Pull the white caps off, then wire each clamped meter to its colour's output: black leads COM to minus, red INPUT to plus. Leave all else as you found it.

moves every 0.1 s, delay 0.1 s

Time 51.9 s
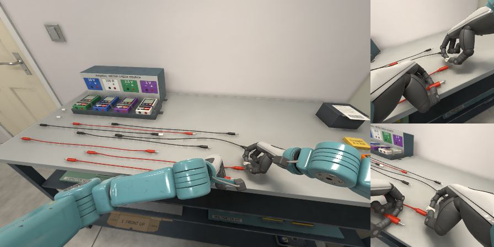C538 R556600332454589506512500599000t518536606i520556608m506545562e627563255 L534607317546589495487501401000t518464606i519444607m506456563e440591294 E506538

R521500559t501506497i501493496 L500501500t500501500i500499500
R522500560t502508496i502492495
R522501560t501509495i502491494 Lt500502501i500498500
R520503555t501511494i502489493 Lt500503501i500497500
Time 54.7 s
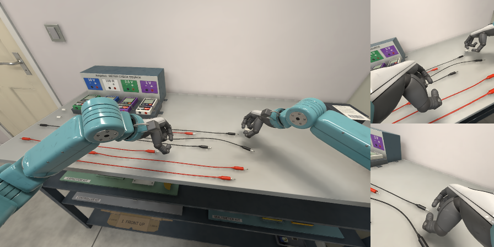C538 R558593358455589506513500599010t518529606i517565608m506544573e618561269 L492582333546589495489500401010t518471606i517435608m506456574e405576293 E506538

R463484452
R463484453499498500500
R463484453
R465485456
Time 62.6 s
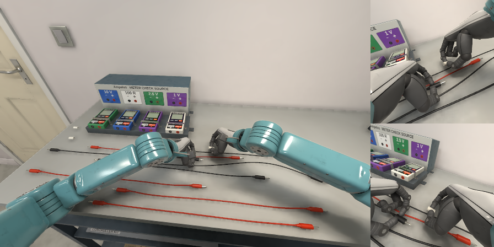C538 R528602350454589504511500599000t518536606i519555608m507545563e605567280 L511607337546589496490501401000t517464606i520444608m506455563e420589292 E506538

R503515526t501509495i502491494
R502514515t501511494i502489493
R500510506t500508496i500492495
R499506501t501507496i501493496
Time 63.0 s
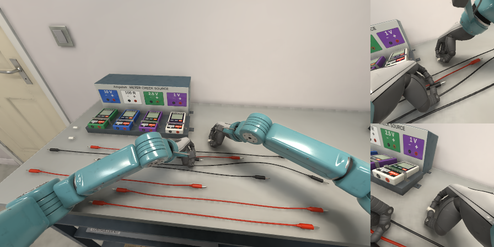C538 R529606359454589505510500599000t518536606i519555608m507545563e601569282 L511606337546589496490501401000t517464606i520444608m506455563e420589292 E506538

hold
Rt501509495i502492495
Rt501510495i502490494
Ri501491495 Lt502486492
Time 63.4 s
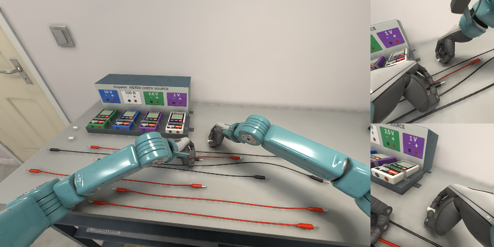C538 R528607359454589505511500599000t518536606i520555608m507545563e601569282 L511606337546589496490501401000t517464606i520443608m506455563e420589292 E506538

Rt500504498i500496498 L498504500t502489494i501511493m500500502
R500502500t500499500i498500500 Lt501497498i500502497m500501506
Ri500501500 Lt500505501i498494500m500501509
R501501500t501498500i500502500 L499503500t500507501i498492500m500499507
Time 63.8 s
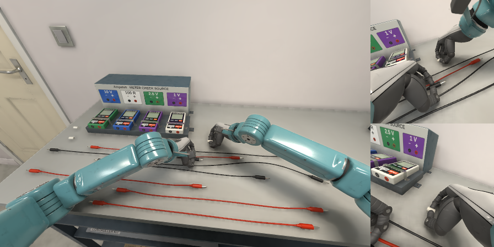C538 R528607359454589505511500599001t518535606i519556608m507545563e601569282 L511606337546589496490501401000t518464606i520443607m506456566e420589292 E506538

Rt500497500i500503500 Lt500508502i498491502m500500506
Rt500495501i499505500m500500501 Lt500506501i498491502
R504490497500500499500t499493501i498509500m500499505 L495493500500500501500t500504500i498493502e496492504
R509477494499500497500t499495500i498509499m500498507 L490482501500500503500i498494503
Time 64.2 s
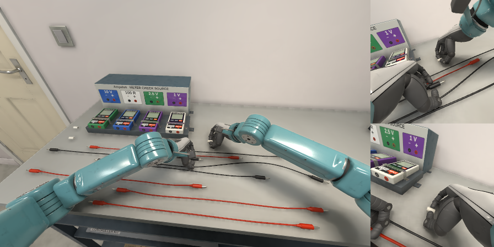C538 R529607359455589505511500599006t518531606i519560608m507545563e602568281 L510606336546589496490501401011t518472607i518436606m506456573e419588293 E506538

R521471487499500494500t499499500i499505500m500498508 L480475501500500505500t500499499i499499501
R533473478499500490500i500501500m500500506 L468476500500500508500t500498500i500502500
R543476471499500487500t500502500i500498500m500501505 L457479501500500510500i501504499
R548478468498500486500e533474477 L450481501501500512500
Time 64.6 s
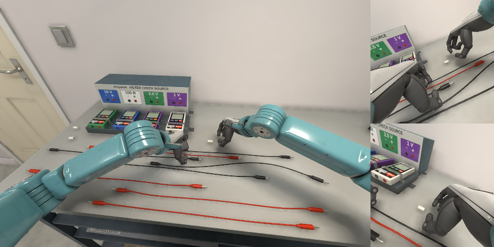C538 R540596352465593504511500599011t517528607i517566608m507543572e611560277 L499597337538593496490500401012t518472606i517433608m506456574e412580295 E506538

R551479467498500485500e532475474 L447482501501500513500
R552479466498500484500e528479472 L447482501501500514500
R551480466497499484500e526480470 L446483501500500514500
R551479466497499484500 L446483501500500513500
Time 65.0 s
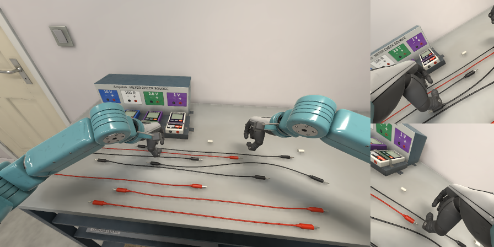C538 R562587337486599502511500599010t517529607i518565608m507544574e624551264 L477590338520598498490500401010t518471607i518435608m506456574e399571292 E506538

R552480466498500484500 L446482502501500513500
R550480467498500485500 L447482502501500514500
R535486477498500490500 L447483501501500514500
R515494491 L448484501500500513500
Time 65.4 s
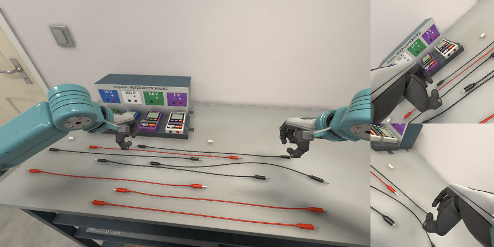C538 R583579323507600499511500599010t517529607i518565608m507544574e631545251 L453582338501600500490500401010t518471607i518435608m506456574e387562285 E506538

L464489501500500509500
L485495501
hold
hold
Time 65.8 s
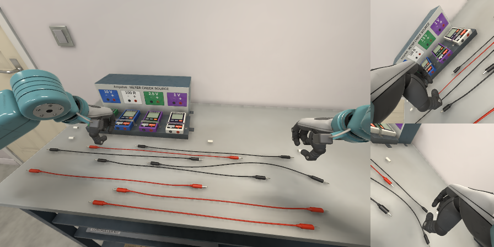C538 R585578322508600499511500599010t517529607i518565608m507544574e632545250 L440578339490600500490499401010t518471607i518435608m506456574e383558282 E506538

hold
hold
L501501500
hold
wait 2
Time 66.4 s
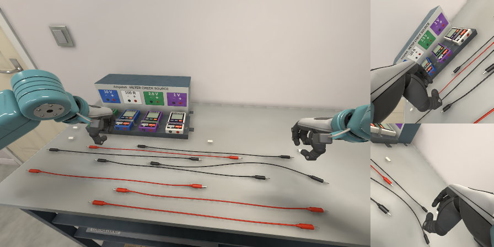C538 R585578322509600499511500599010t517529607i518565608m507544574e632545250 L441578339490600500490499401010t518471607i518435608m506456574e383558282 E506538

B500502500
B502512500
B504527500
R497499501500500499500 B507542501
B508551501
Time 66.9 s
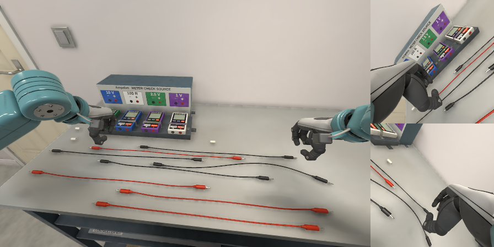C538 R585578322508600499511500599010t517529607i518565608m507544574e628545251 L440578339490600500490499401010t518471607i518435608m506456574e380558283 E506538

B508552500
B508547500
B506537501
R501501500 B503522500
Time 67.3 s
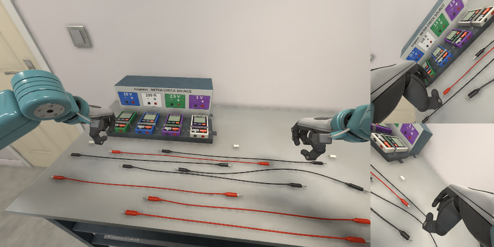C538 R585578322509600499511500599010t517529607i518565608m507544574e630545251 L441578339491600500490499401010t518471607i518435608m506456574e382558282 E506538

hold
hold
hold
hold
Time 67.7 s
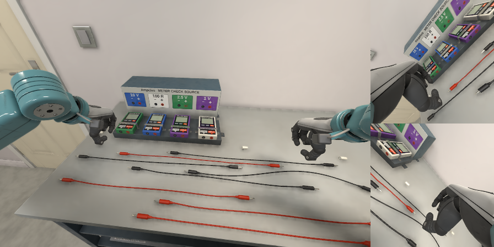C538 R585578322509600499511500599010t517529607i518565608m507544574e631545251 L440578339490600500490499401010t518471607i518435608m506456574e383558282 E506538

hold
hold
R500520506 L500519505
R498540512 L499539510
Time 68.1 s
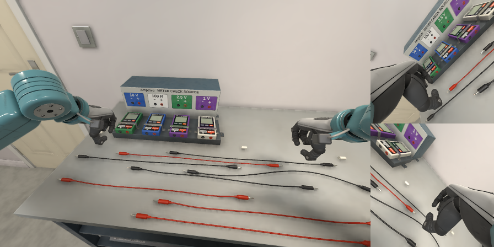C538 R585578323509600499511500599010t517529607i518565608m507544574e631546251 L441579339490600501490500401010t518471607i518435608m506456574e383559282 E506538

R498545514500499500500 L499544512
R498538511 L499537510501500499500
R499527507 L499526506
R499517505 L499516504
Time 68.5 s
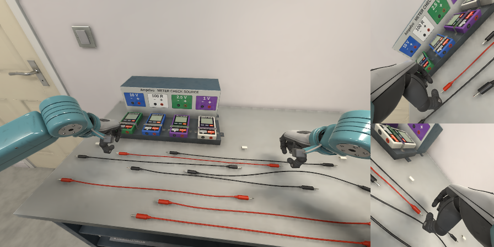C538 R584596328509600498510501600010t517529607i518565608m507544574e630552253 L440596343491600501490500401010t518471607i518435608m506456574e383565278 E506538

L500507502
R500502501
L500500500
hold
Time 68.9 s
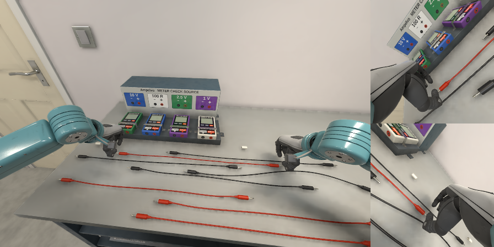C538 R584599329509600499510500600010t517529607i518565608m507544574e630553253 L440599344491600501490500401010t518471607i518435608m506456574e383566278 E506538

R499501500 L501501500
R494507500 L507507499500501500500
R488513500 L512513499
R488515501 L513515500
R490513501 L510514500
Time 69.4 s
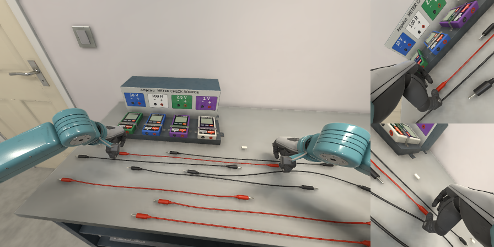C538 R581602329509600499510500600010t517529607i518565608m507544574e628555255 L444602344491600501489500401010t518471607i518435608m506456574e385569279 E506538

R494511500 L506511499
R497509500t500501500i500497500 L502509499i500503500
R499505500t500504500i500495500 L501506500t500497500i500505500
R500503500 Li500505500
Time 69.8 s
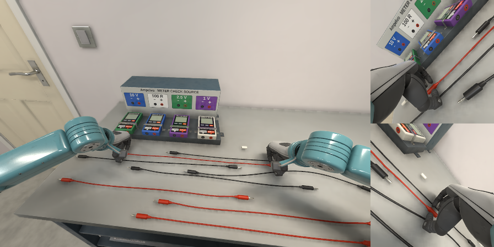C538 R579606329509600499510500599009t517530607i518563607m507544574e627557256 L446607344491600501489500401009t518471607i518437608m506456574e386571280 E506538

R500504499500500500500t500504500i500496501 L500502500t500496500i501505500
R500504499i500496501 Lt500496500
Rt500502500 Li500503500
Rt500502500i500501500 Lt500497499
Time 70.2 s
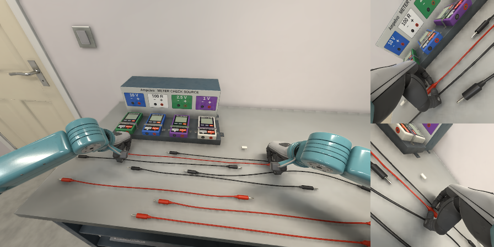C538 R579606330509600500510499599003t517534607i518559608m507544574e627557256 L446607344491600501489500401003t518467607i519442608m507456574e386571280 E506538

Rt500503500 Lt500501499i500501500
R500505499 L499503500t501495497i501506497m500500499
Rt501503498i501495499m500500499 Lt501490494i502511494m500500497
Rt501507494i502490496m500500497 Lt502486492i503513492
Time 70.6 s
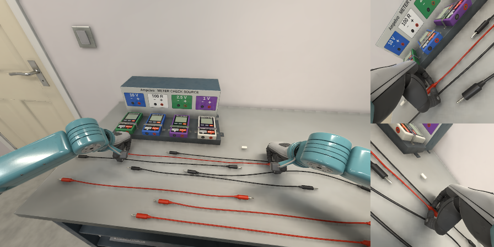C538 R579607330509600500510499599000t517536607i518560607m507544574e627558256 L446607344491600501489501401001t518466606i519444607m507457573e386571280 E506538

R500504499t502512492i503486493 Lt502486493i503513493m500500497
Rm500500497 Lm500500497
Rm500500497 Lm500500497
Ri503487494m500500497 Lm500500497
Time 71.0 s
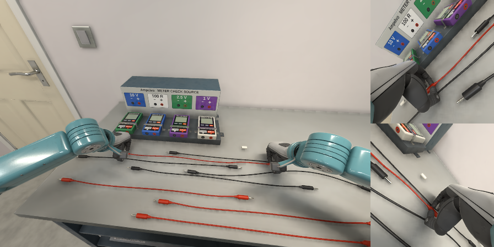C538 R579607330509600500510499599000t518536606i519558606m507544571e627558256 L446607344492600502489501401000t518464605i519444607m507456569e386571280 E506538

Rm500500497 Li503514493m500500497
Rm500500497
Li503514492m500500497
Rt500511493i502488494
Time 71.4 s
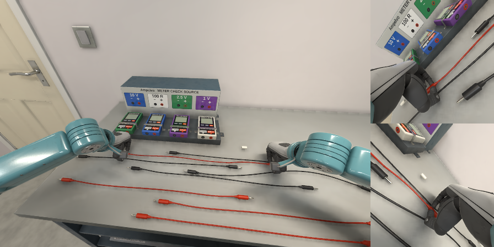C538 R579607330509600500510499599000t519536606i518558607m507544567e627558256 L446607344492600502489501401000t518464605i519445607m507456566e386571280 E506538

Rt500504497i501495498m500500503
R500503499t499496500i499504500m499500506 Lt502486493m500499498
Rt499493501i499507501m499500504
R500503499t499492502i499508502
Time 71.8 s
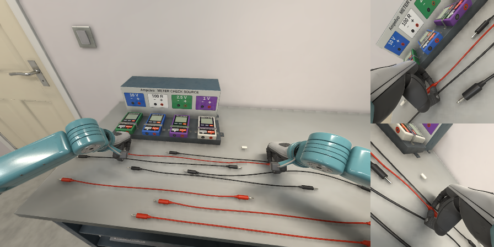C538 R579607330509600500510499599001t518535605i519559606m506544570e627558256 L446607344492600502489501401000t518464605i519445607m507456564e386571280 E506538

Rt500495501i499508503m500500502
R505496499t500498500i499507503m500500503e503493497
R512486499m500500502
R515480499m500500502
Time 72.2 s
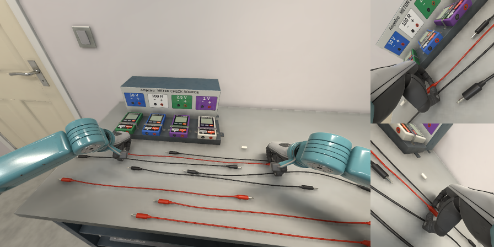C538 R581604329509600500510500599012t518529607i517567609m506544573e628555255 L446607344492600502489501401000t518464605i519445607m507455563e386571279 E506538

R511483499i500498500
R506490500i500497499
R503496500
Rt500501500
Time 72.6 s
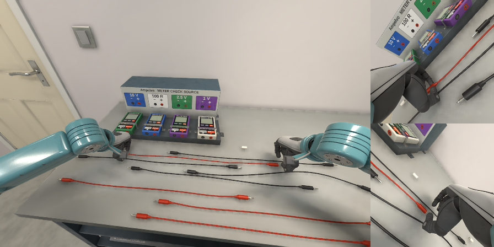C538 R584599329509600499510500599011t518529606i517566608m506544574e630553253 L446607344492600502489501401000t518464605i519445607m507455563e386571279 E506538

hold
hold
hold
hold
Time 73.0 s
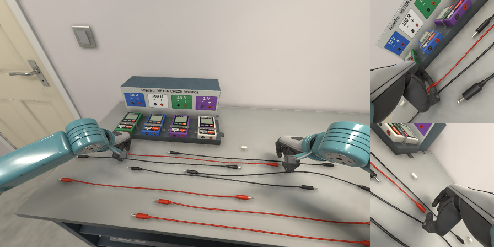C538 R584599328509600499510500599010t518529606i517565608m506544574e630553253 L446607344492600502489501401000t518464605i519445607m507455563e386571279 E506538

R499501501
hold
hold
hold
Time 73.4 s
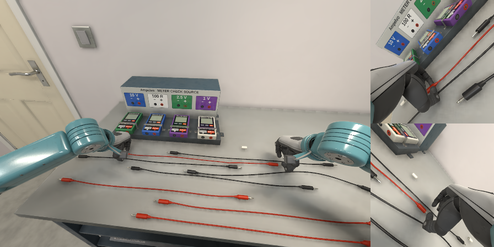C538 R584599329509600499510500599010t518529606i517565608m506544574e630553253 L446607344492600502489501401000t518464605i519445607m507455563e386571279 E506538

R494506502500501500500
R489512504500502500500
R488514503500502500500
R490512501499502500500t500502500i501498500
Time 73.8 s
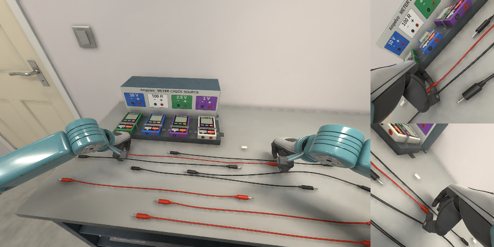C538 R581603330509600499512500599010t518529606i517565608m506544574e628555256 L446607344492600502489501401000t518464605i519445607m507455563e386571279 E506538

R493508499t500501499i501498499
R496505498t500501500i500498500
R499505498t500501499i500498499
R500505499t500503499i500496499m500500497
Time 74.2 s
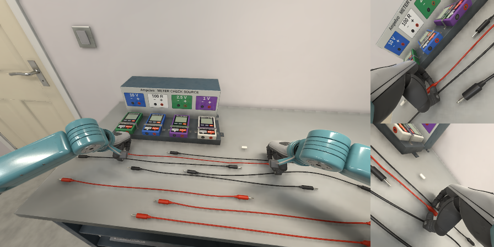C538 R579606329509600498513500599008t518531606i518563608m506544574e627557257 L446607344492600502489501401000t518464605i519445607m507455563e386571279 E506538

R500504500t500503500i500496500m501500500
R500503500t500503501i500496501m500500501
Rt500503501i501496501m500500502
hold
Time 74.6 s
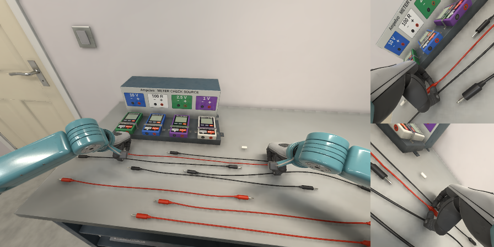C538 R579607329509600499513500599002t518534606i518559608m506543574e627557257 L446607344492600502489501401000t518464605i519445607m507455563e386571280 E506538

Rt500502500i501495500
R500503499t500501498i500497498m500500499
Rt501507495i501491495m500500497
Rt501514492i502487492
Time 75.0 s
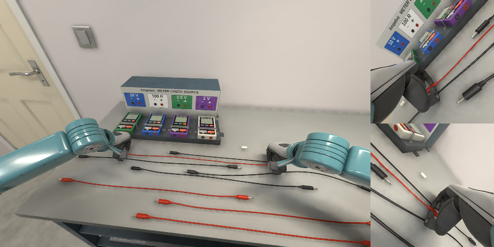C538 R579607329509600499513500599000t518535606i519557607m506544573e627557257 L446607344492600502489501401000t518464605i519445607m507455563e386571280 E506538

R500503500i503487493m500500497
Rt501513493m500500497
Rm500500497
Rm500500497
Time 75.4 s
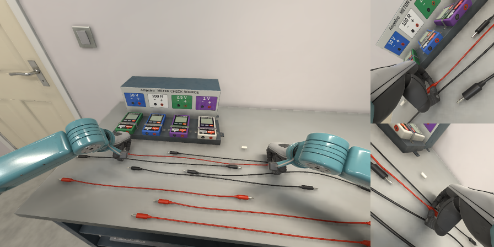C538 R579607329509600499513500599000t518536605i519556607m506544569e627557257 L446607344492600502489501401000t518464605i519444608m507455563e386571280 E506538

Ri503487493m500500497
hold
R500500500t502513493m500500497 L500500500
R499484500 L501484500
R498466500i503486492m500500497 L502466499
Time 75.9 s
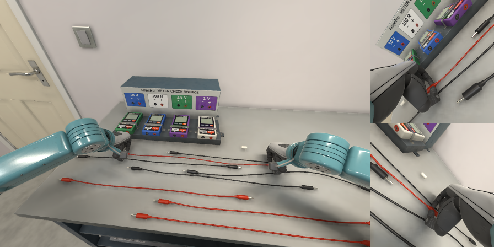C538 R578606329509600498513500599000t518536605i519556607m507544566e627557257 L446606344491600501489500401000t518464605i519444608m507455563e386570280 E506538

R497457499500498500500 L503457498500502500500
R496458498500496500500e502481503 L504459496499504500500e501482511
R494464495500490501500m500501499 L505465494499509500500
R493470491499484501500 L505470490499515500500
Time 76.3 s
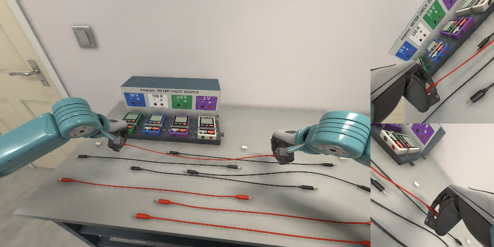C538 R577589328509600499509500600000t518536605i519556608m507544564e628549258 L447589343491600501485500401000t518464605i519444608m507455563e387563284 E506538

R492477486499478501500 L506477485499522499500
R491483484499473501500 L507483482498527499500
R489486482498470502500 L508487480498530499500
R489487482498469502500 L508487480498531499500
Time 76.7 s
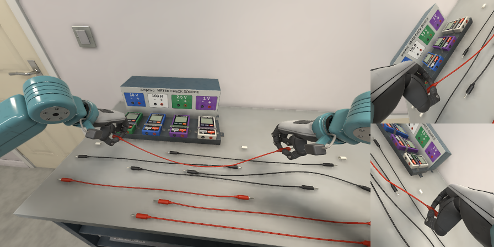C538 R573580322507600501475501597000t518536605i519556608m507545563e631546252 L450580336493600502453498412000t518464605i519444608m507455563e383559281 E506538

R489487482499469502500 L508487480498531499500
R490488481499469502500 L508487480498531498500
R490488481498468502500 L508488479498531498500
R490488482498468501500 L508488479498531499500
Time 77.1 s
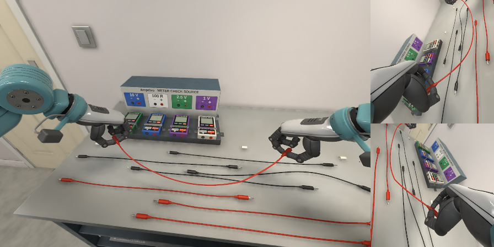C538 R568574314504600501435502576000t518536605i519556608m507545563e632545248 L453574327496600503419498442000t518464605i519444608m507455563e381557279 E506538

R489488482498468501500e499496504 L508487480498531499500
R489488482498468502500 L508487481498531499500
R489488482499469502500 L508488480498530499500
R491489483499472501500 L507489482498528499500
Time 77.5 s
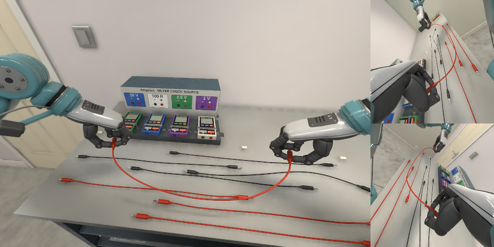C538 R564569307502600501407501538000t518536605i519556608m507545563e631544251 L457569319498600502401498483000t518464605i519444608m507455563e384558283 E506538

R493492488499479501500 L505492487499521499500
R495494492499487501500 L503495491499513500500
R498498496499494500500 L501498496499506500500
L501499499
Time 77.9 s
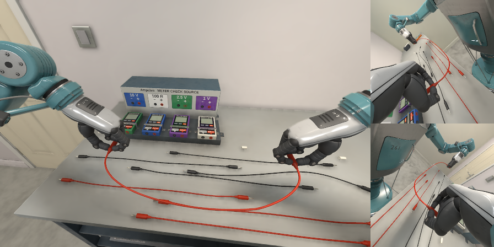C538 R561566302500600500401500512000t518536605i519556608m507545563e630545254 L459566313499600501401499510000t518464605i519444608m507455563e387558287 E506538

hold
L500500500
hold
hold
B505506500
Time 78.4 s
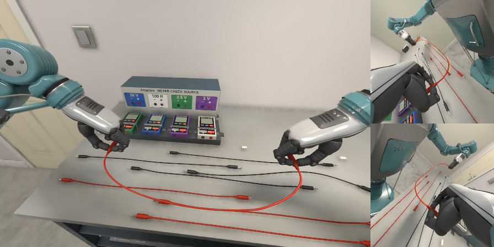C538 R561566302500600500401500511000t518536605i519556608m507545563e630545254 L459566313499600500401499511000t518464605i519444608m507455563e387558287 E506538

B513517500
R498500502 B522529500
B529539500
B534544500
